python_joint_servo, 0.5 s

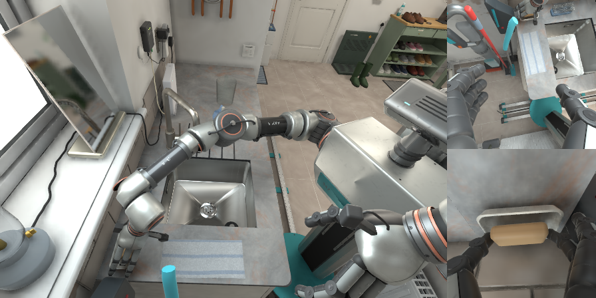R joints 101 11 -124 41 -77 62 141, 812 -189 45, 39 -15 -91, 37 93 0, 74, tips 0 -49 145, 23 78 145, 0 43 147, -23 78 145. L joints 112 35 -59 98 -80 102 -59, 477 115 409, 41 -33 -85, -62 -79 0, 103, tips 0 62 145, 23 -59 147, 0 -59 147, -23 -59 147. Torso joints 665. Base. Camera 692 161 780, -33 -62 -71, -91 40 7
right.servo_j([1.763, 0.198, -2.169, 0.708, -1.351, 1.078, 2.455])
right.gripper.move(0.074)
right.move_thumb(0.000, -0.049, 0.145)
right.move_index(0.023, 0.078, 0.145)
right.move_middle(0.000, 0.043, 0.147)
right.move_ring(-0.023, 0.078, 0.145)
left.servo_j([1.956, 0.620, -1.025, 1.705, -1.400, 1.783, -1.031])
left.gripper.move(0.103)
left.move_thumb(0.000, 0.062, 0.145)
left.move_index(0.023, -0.059, 0.147)
left.move_middle(0.000, -0.059, 0.147)
left.move_ring(-0.023, -0.059, 0.147)
torso.move(0.665)
base.move(0.000, 0.000, 0.000)

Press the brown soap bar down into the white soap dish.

right.servo_j([1.741, 0.195, -2.174, 0.702, -1.360, 1.055, 2.463])
right.gripper.move(0.060)
right.move_thumb(0.000, -0.034, 0.144)
right.move_middle(0.000, 0.020, 0.143)
left.gripper.move(0.104)
left.move_index(0.023, -0.060, 0.147)
left.move_middle(0.000, -0.060, 0.147)
left.move_ring(-0.023, -0.060, 0.147)
